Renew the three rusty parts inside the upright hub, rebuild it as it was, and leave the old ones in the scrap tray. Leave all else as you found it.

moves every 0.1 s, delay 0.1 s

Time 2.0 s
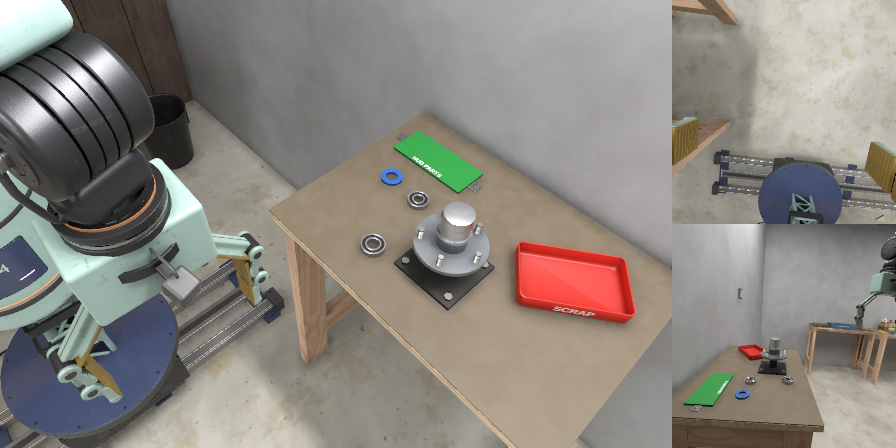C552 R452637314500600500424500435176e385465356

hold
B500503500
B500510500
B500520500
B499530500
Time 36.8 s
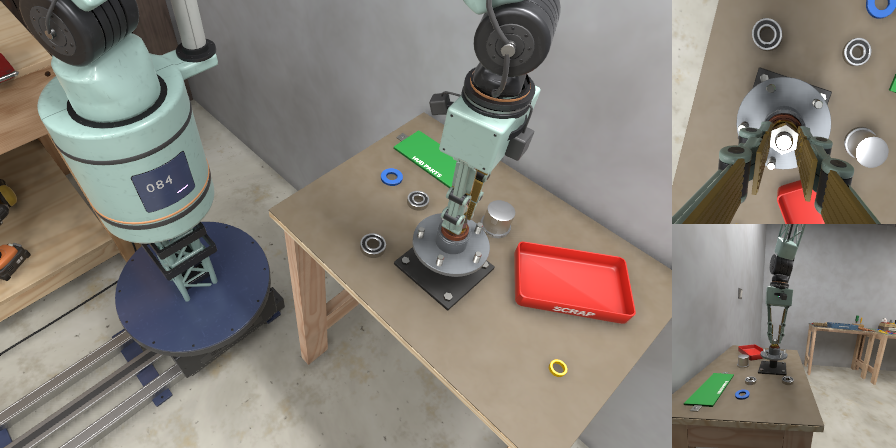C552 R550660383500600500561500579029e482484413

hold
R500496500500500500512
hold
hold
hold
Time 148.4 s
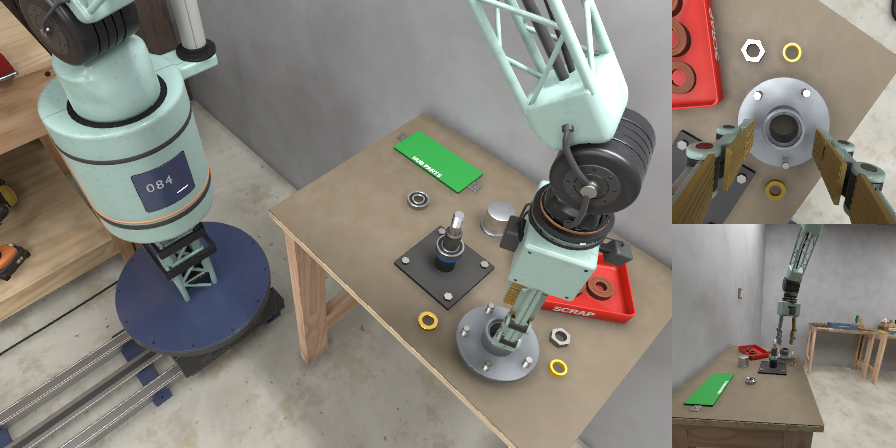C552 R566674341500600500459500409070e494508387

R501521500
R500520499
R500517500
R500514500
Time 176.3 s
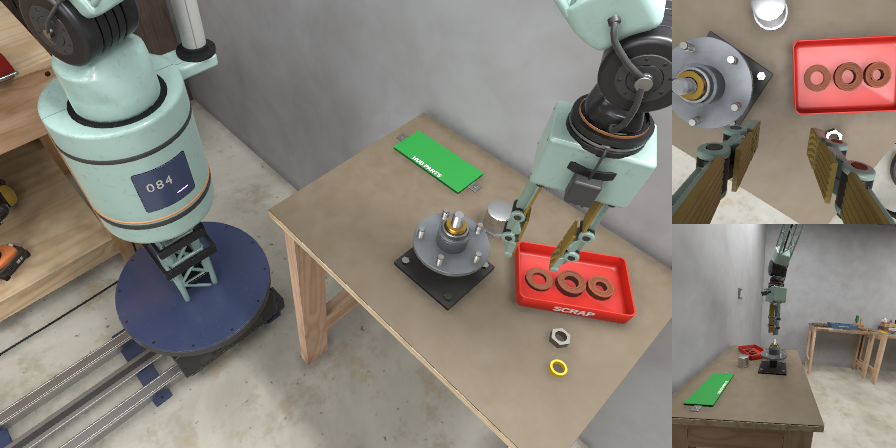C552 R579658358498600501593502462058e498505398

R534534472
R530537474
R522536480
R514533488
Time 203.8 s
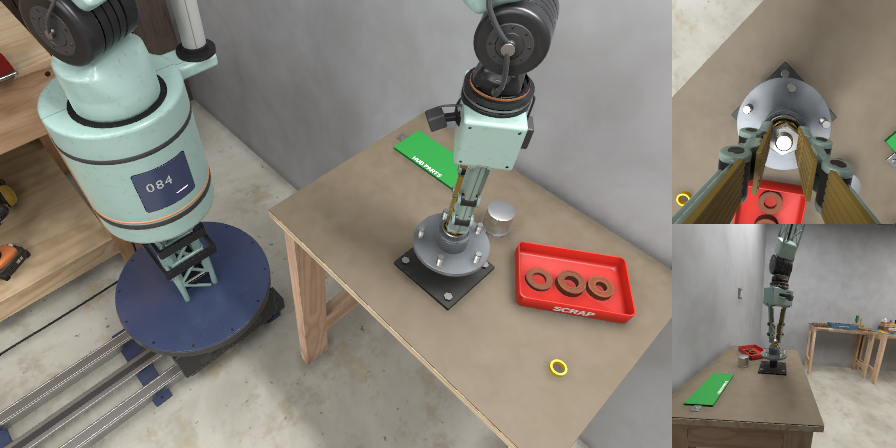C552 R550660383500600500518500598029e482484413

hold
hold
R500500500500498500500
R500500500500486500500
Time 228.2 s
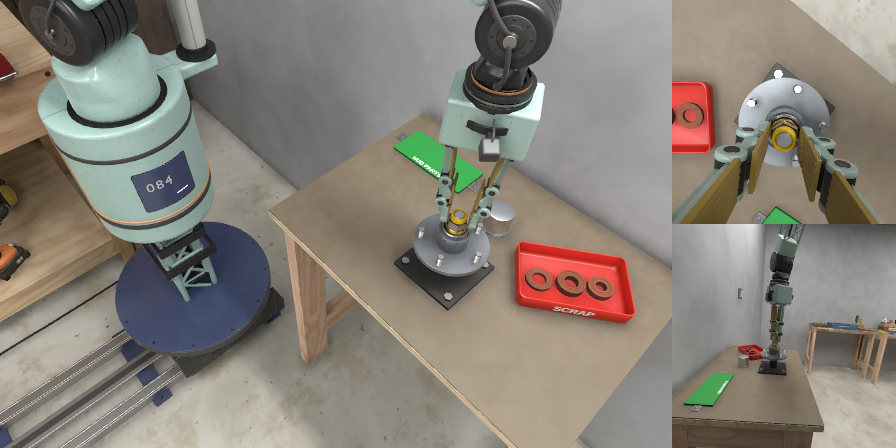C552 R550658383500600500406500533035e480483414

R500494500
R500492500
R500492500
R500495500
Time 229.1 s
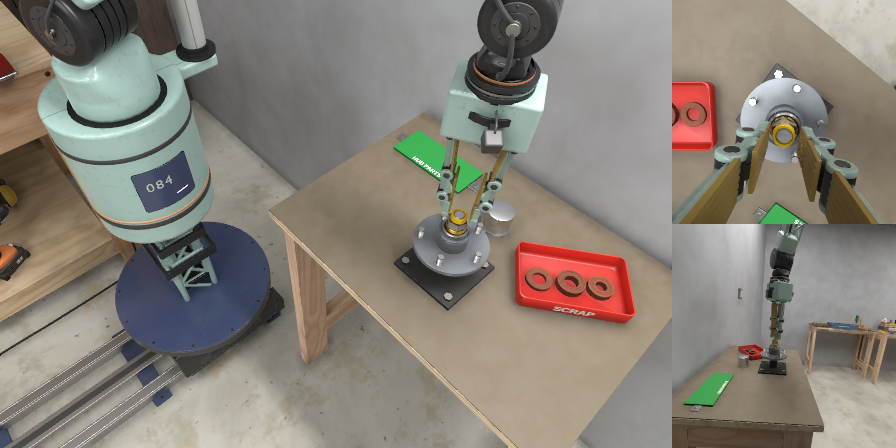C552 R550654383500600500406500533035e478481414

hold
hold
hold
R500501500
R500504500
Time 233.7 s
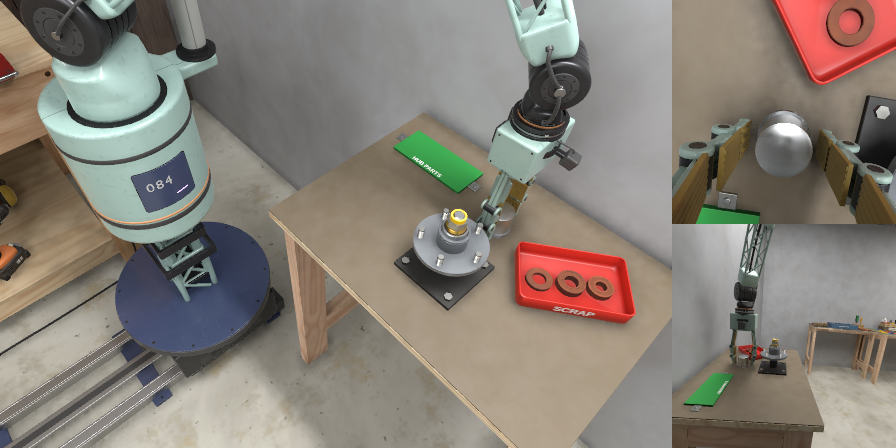C552 R580692408500600500427500431078e513512425

hold
R500500500500500500460
R500500500500500500460
R500500500500500500460
R500500500500500500460
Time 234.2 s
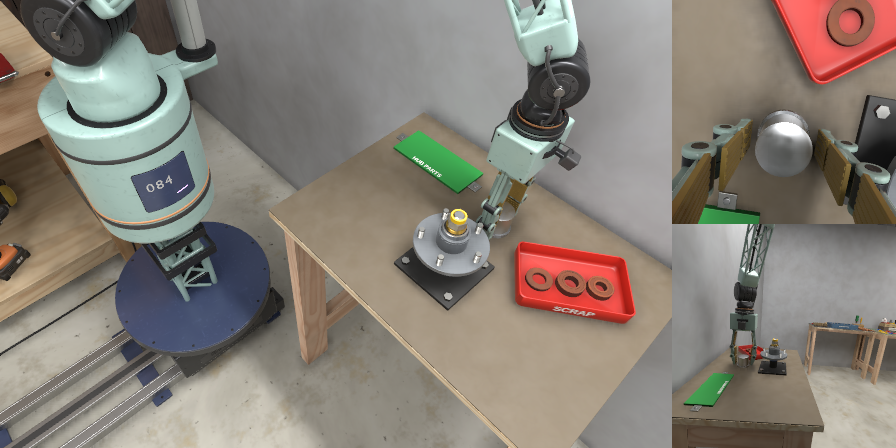C552 R580692408500600500427500431063e513512425

R500500500500500500460
R500500500500500500490
R500500500500500500490
R500500500500500500490
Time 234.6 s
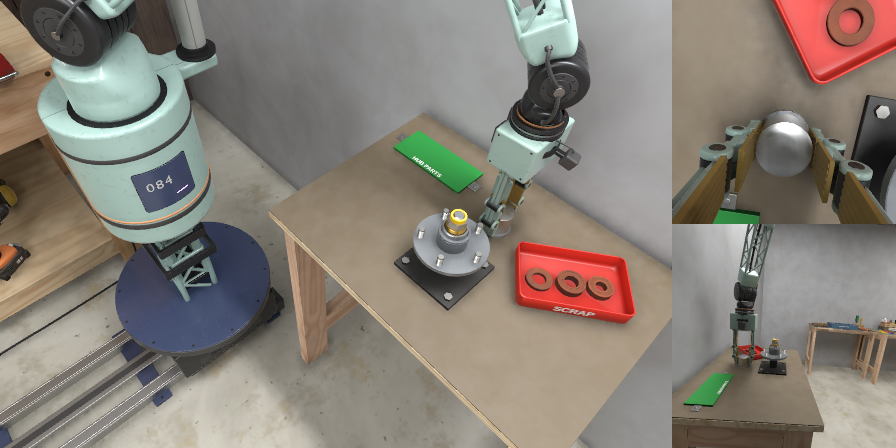C552 R580692408500600500427500431053e513512425

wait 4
R500490500
R500478500
R500464500
R500457500
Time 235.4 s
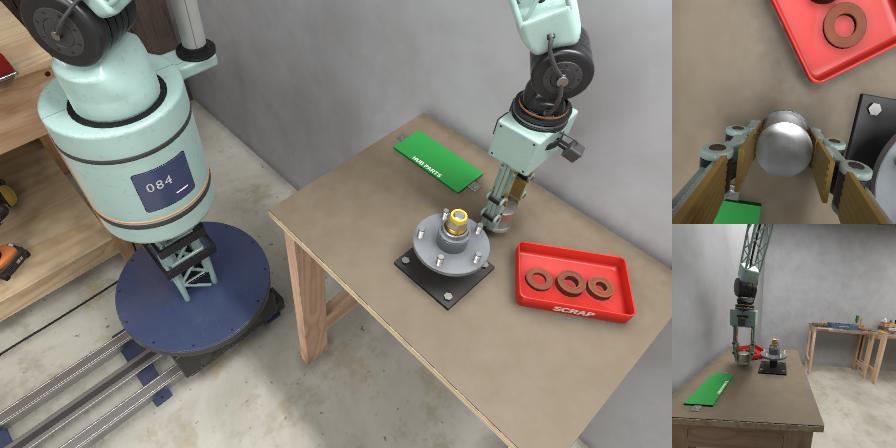C552 R580684408501600499427500431053e509506426

R496452498
R493451494
R487453488
R481456484
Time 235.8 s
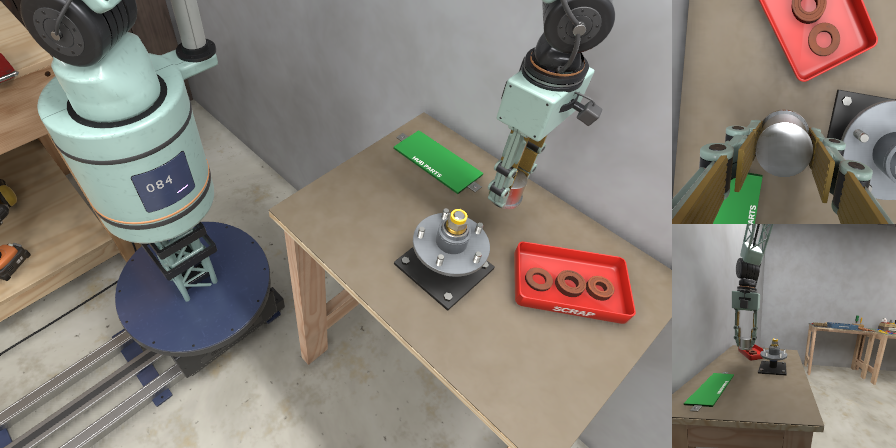C552 R577663406501600499427500431053e497493427

R476461480
R472465476
R468470473
R465475472
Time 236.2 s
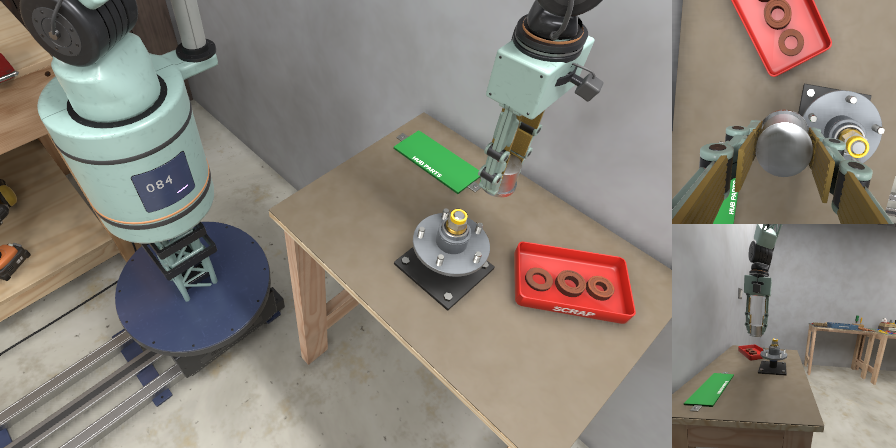C552 R565647396501600500427501431053e482481423

R465485471
R466495472
R475508479
R485517487
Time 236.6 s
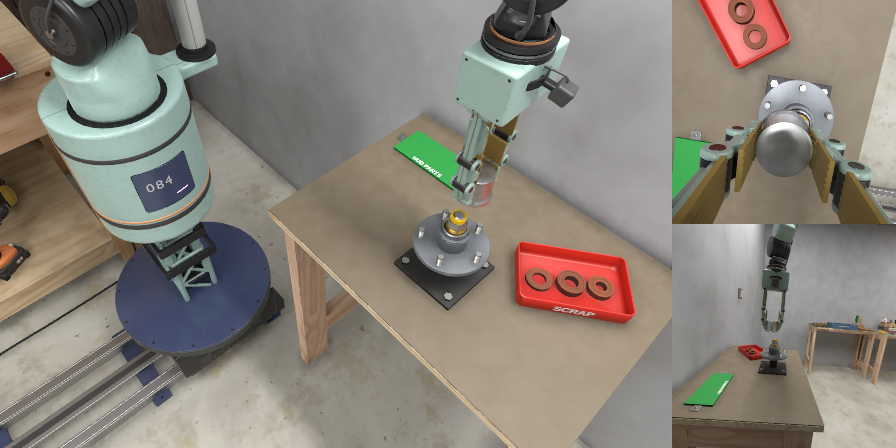C552 R551644385501600501427502431053e473476417

R494519494
R498513498
hold
hold
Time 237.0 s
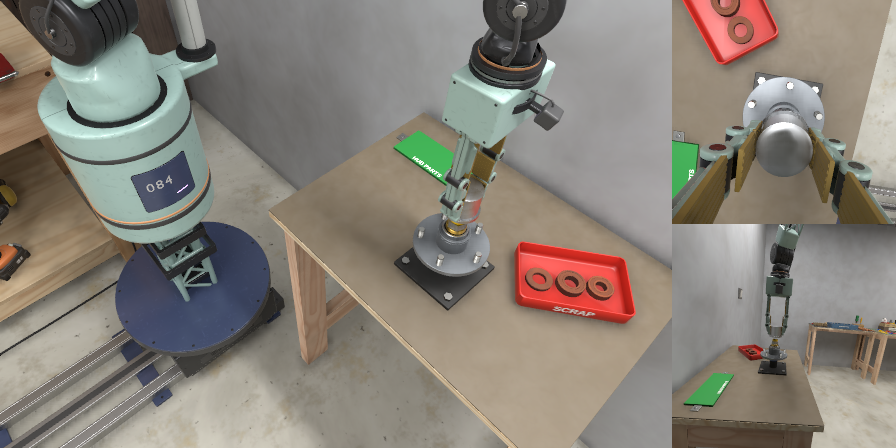C552 R550649383500600500427500431053e476479416

R500500500
hold
R500501500
R500503500
R500507500
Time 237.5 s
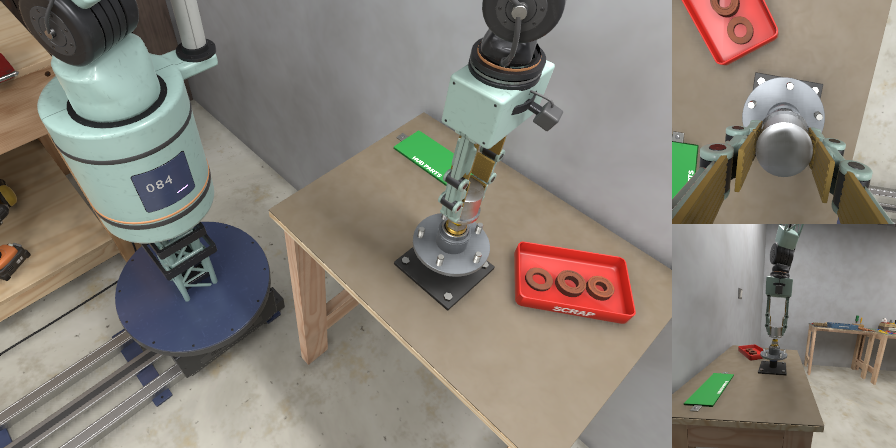C552 R550650383500600500427500431053e476479416

R500515500
R500521500
R501524500
R500523500
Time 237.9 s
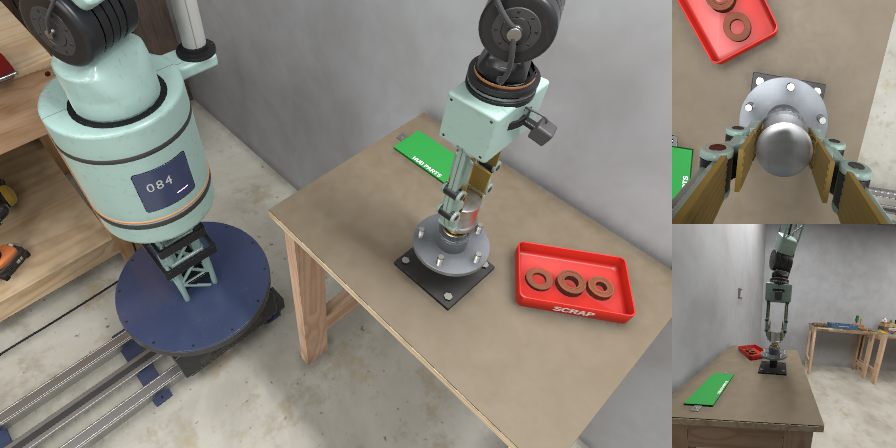C552 R550658383499600500427499431053e481483413

R500519500
R499513500
R499511500
R500511500
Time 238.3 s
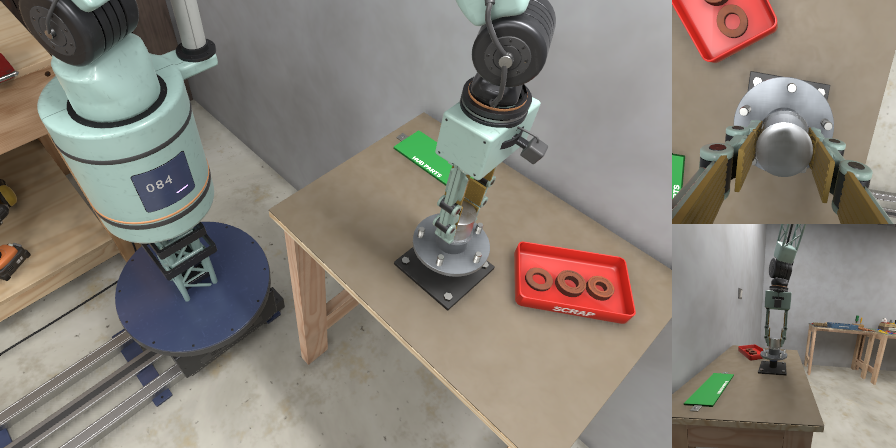C552 R550665383500600500427500431053e484486412

R500512500
R500515500
R500516500
R500517500
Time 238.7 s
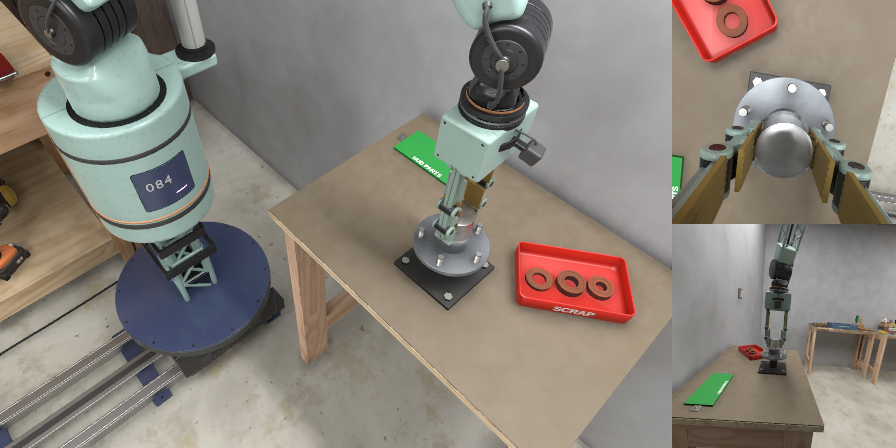C552 R550665383500600500427500431053e485487412

R500518500
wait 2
R500508500
R500500500
R500498500
hold
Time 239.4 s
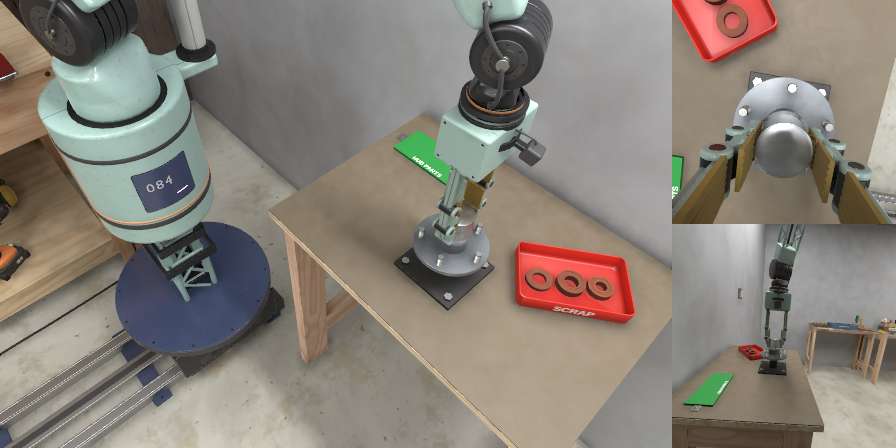C552 R550665383500600500427500431053e484486412

hold
hold
R500499500500500500527
hold
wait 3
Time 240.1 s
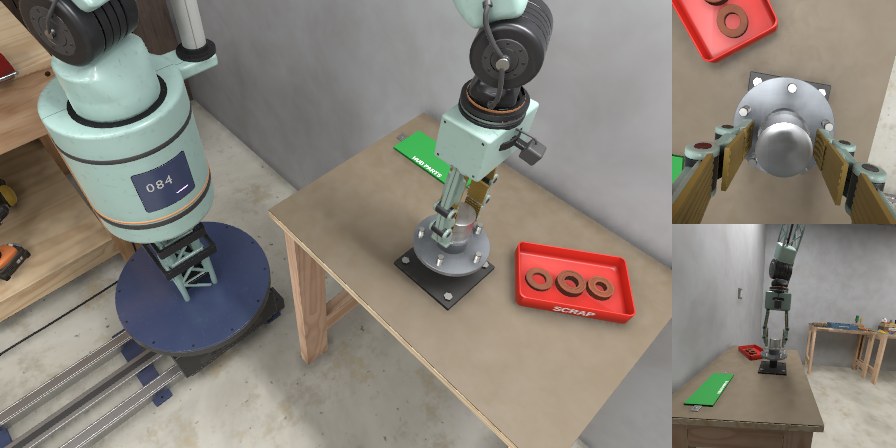C552 R550665383500600500427500431080e484486412

hold
R500499500
R500493500
R500484500
R500474500
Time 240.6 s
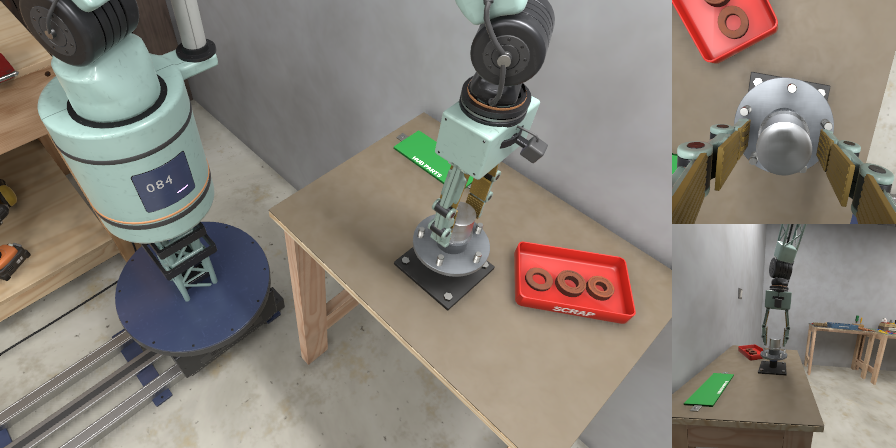C552 R550661383500600500427500431081e482484413

R500466500
R499461500
R499460500
R500462500
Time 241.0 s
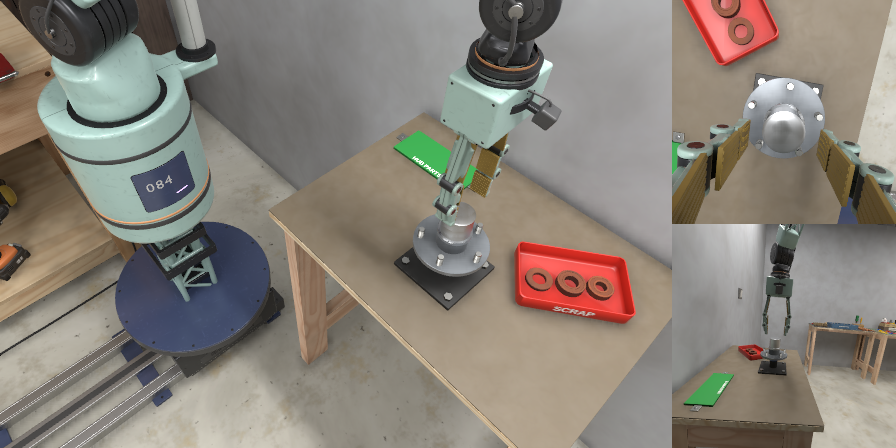C552 R550645383501600499428500431080e473476417

R501464500
R501473500
R500483500
R500493500
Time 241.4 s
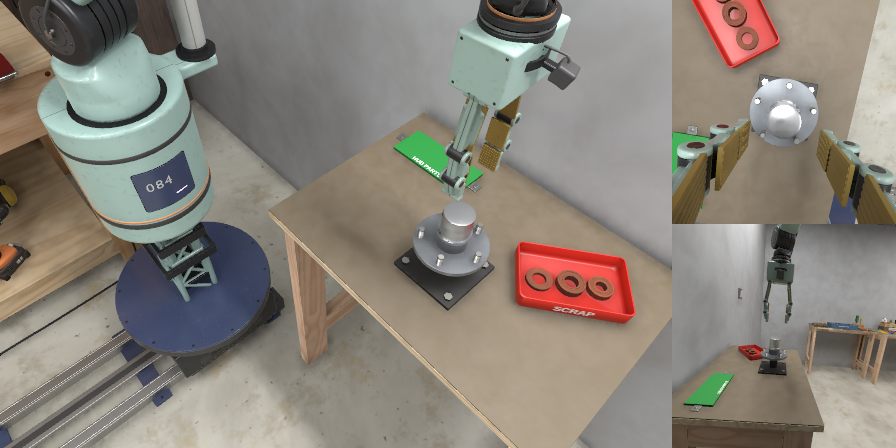C552 R550633383501600500428500431080e467472420

hold
hold
hold
hold
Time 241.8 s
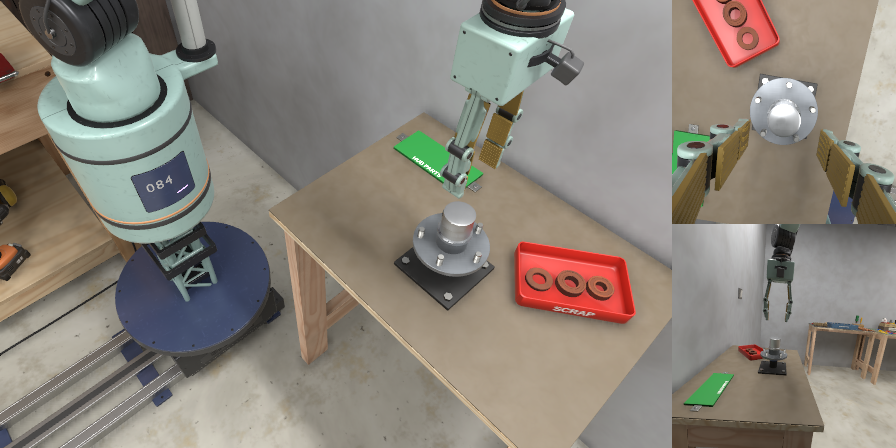C552 R550632383500600500427500431081e467472420

hold
hold
hold
hold
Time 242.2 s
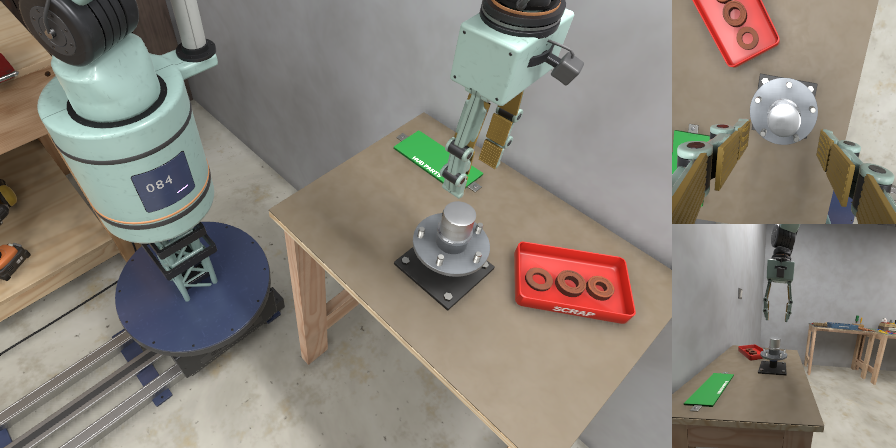C552 R550632383500600500427500431081e467472420

hold
hold
hold
hold
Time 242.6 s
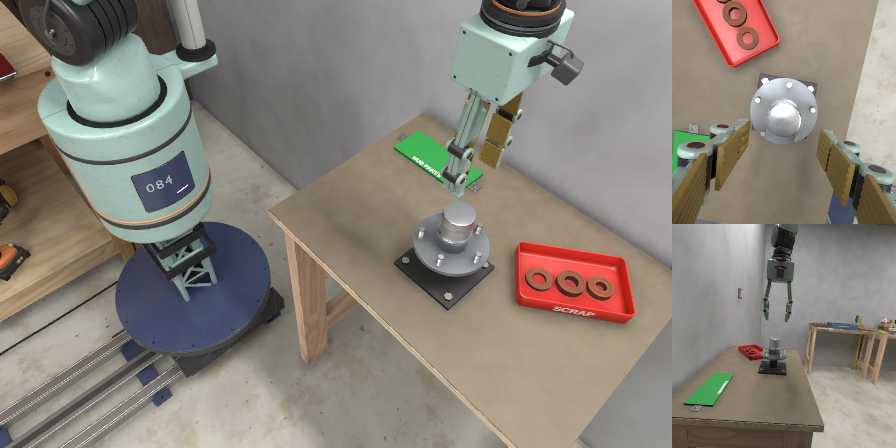C552 R550632383500600500427500431081e467472420

done
